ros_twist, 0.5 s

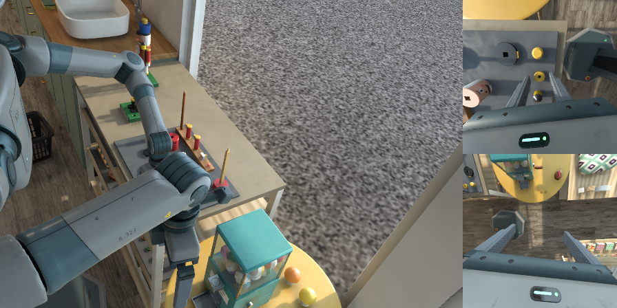R 408 -496 482, 0 0 -100, 0 -100 0, 128. L 506 73 40, 0 0 -100, -93 -36 0, 51. Base. Camera 284 -872 1168, 35 66 -67, 93 -33 16

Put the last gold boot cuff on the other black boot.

right_twist: {linear: {x: 0.000, y: 0.000, z: 0.000}, angular: {x: 0.00, y: 0.00, z: 0.00}}
right_gripper: {position: 0.128}
left_twist: {linear: {x: 0.001, y: 0.003, z: 0.000}, angular: {x: 0.00, y: 0.00, z: 0.00}}
left_gripper: {position: 0.051}
cmd_vel: {linear: {x: 0.000, y: 0.000}, angular: {z: 0.000}}
